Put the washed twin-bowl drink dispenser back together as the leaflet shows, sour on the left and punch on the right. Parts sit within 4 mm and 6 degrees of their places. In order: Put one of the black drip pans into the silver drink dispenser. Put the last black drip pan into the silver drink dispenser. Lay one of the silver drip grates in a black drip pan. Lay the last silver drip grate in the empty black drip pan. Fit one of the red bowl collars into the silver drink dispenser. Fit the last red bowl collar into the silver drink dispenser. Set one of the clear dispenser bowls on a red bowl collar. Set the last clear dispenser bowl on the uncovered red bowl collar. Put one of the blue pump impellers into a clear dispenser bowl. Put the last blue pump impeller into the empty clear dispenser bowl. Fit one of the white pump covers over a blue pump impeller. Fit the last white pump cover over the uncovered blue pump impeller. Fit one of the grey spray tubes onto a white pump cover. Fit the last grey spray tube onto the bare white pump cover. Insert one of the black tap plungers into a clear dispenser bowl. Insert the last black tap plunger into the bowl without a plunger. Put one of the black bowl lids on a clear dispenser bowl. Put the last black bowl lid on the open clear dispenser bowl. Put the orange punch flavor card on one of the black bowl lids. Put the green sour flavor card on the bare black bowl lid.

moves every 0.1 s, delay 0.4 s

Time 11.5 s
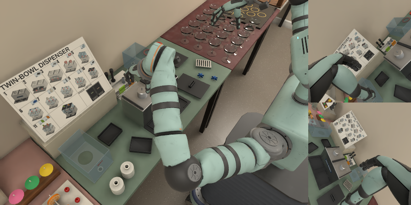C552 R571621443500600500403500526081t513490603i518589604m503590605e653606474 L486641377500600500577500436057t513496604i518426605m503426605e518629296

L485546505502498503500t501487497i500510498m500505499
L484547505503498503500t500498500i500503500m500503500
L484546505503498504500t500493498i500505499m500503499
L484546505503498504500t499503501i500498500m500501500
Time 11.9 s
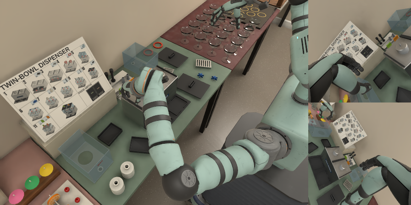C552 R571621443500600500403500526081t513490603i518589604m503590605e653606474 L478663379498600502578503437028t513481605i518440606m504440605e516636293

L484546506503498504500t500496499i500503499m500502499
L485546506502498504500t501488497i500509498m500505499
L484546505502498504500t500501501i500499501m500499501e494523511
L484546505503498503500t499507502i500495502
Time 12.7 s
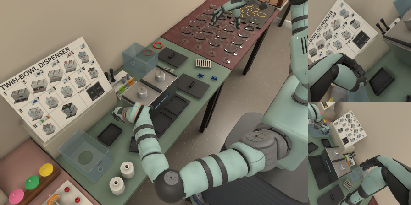C552 R571621443500600500403500526081t513490603i518589604m503590605e653606473 L463706384488599509580515442006t513468602i518451604m504447604e512655297

L489529504
L493518502
L497507501500499501500
hold
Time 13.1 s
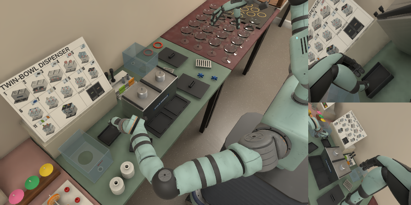C552 R571621443500600500403500526081t513490603i518589604m503590605e653606473 L456727387484598511581520444020t512477604i518444606m504444605e510668303

L501498500
hold
hold
hold
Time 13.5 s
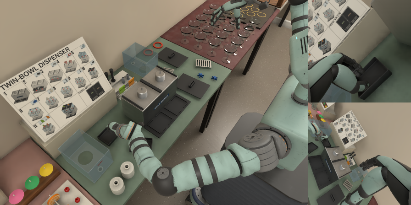C552 R571621443500600500403500526081t513490603i518589604m503590605e653606473 L452737388482598512581522445020t512477604i518444606m504444605e511675307

L501497500
L502496500
hold
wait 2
L501505499
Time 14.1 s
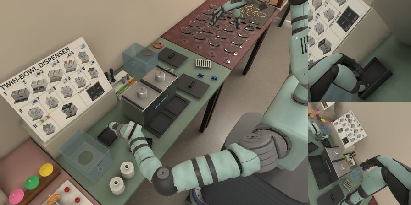C552 R571621443500600500403500526081t513490603i518589604m503590605e653606473 L452737388482598512581522445020t512477604i518444606m504444605e511675307

L501512498
L501517498501499501500
L500519499
L501517500500500500500
L501512500
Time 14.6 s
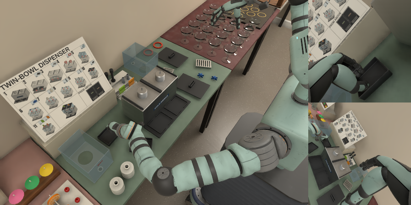C552 R571621443500600500403500526081t513490603i518589604m503590605e653606473 L452738388482598512581522445020t512477604i518444606m504444605e511675307

L502506500
hold
hold
hold
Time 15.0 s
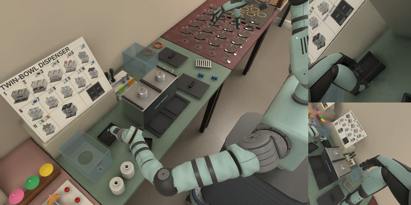C552 R571621443500600500403500526081t513490603i518589604m503590605e653606473 L451746387481597513581523446020t512477604i518444606m504444605e512681308

Lt500496500i500506499m500505500
L500498499
Lt500496500i500506500m500505500
Lt500496500i500504500m500505500
Li500504500m500505500
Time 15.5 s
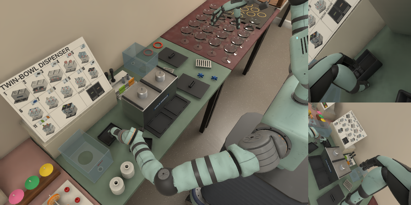C552 R571621443500600500403500526081t513490603i518589604m503590605e653606473 L452748387481597513581523446020t512477604i518444606m504444605e512682309

Lt500496500i500505500m500505500
Lt500496500i500505500m500505500
Lt500496500i500505500m500505500
Lt500499500i500503500m500502500
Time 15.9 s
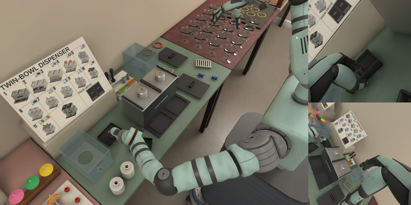C552 R571621443500600500403500526081t513490603i518589604m503590605e653606473 L451748387481597513581523446009t513472604i518451605m504450605e512682309

Lt500496499i500503499m500501499
Lt501492497i499505497m500502498
Lt501489496i499507497m500503498
Li499506497
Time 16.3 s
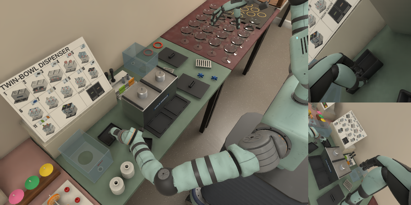C552 R571621443500600500403500526081t513490603i518589604m503590605e653606473 L451748387481597513581523446001t513469605i518455606m503455606e512682309

Li499508497m500504498
hold
hold
hold
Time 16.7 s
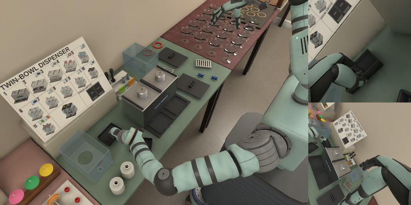C552 R571621443500600500403500526081t513490603i518589604m503590605e653606473 L451748387481597513581523446000t513468604i518456605m503456605e512682309

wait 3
L501493500
L501486500
L502476500e496484497
L502466500
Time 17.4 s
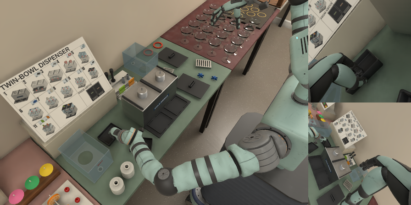C552 R571621443500600500403500526081t513490603i518589604m503590605e653606473 L451748387481597513581523446000t512468604i517457605m503456605e512682309

L504460501
L509457503
L516456504
L523456507500501500500
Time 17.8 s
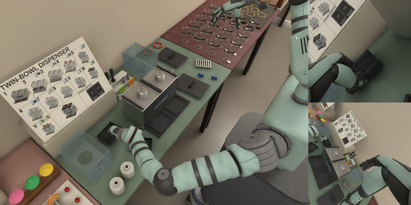C552 R571621443500600500403500526081t513490603i518589604m503590605e653606473 L451743387481597513581523446000t512468604i517457605m503456605e511678308

L529457508
L534459506e500478495
L537461505500501500500
L539462504
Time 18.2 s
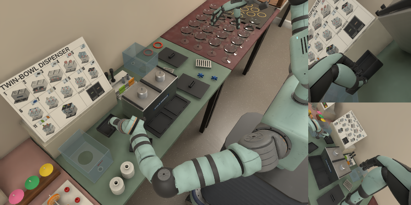C552 R571621443500600500403500526081t513490603i518589604m503590605e653606473 L455725388481597513581523446000t512468604i517457605m503456605e510668303

L540466504500501499500
L540472506
L541480510
L543488514500501500500
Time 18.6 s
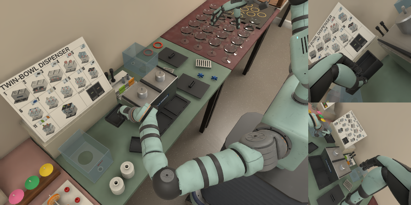C552 R571621443500600500403500526081t513490603i518589604m503590605e653606473 L469707391481597513580523445000t512468604i517457605m503456605e511659300

L546496518
L546503522
L546508525500501499500e492511539
L545512525e494512543
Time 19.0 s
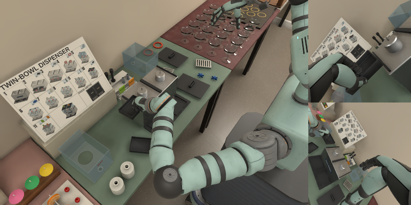C552 R571621443500600500403500526081t513490603i518589604m503590605e653606473 L486695394481597513580523444000t512468604i517457605m503456605e511654300

L543514525500501500500
L542515526500502500500
L542517526
L541518526
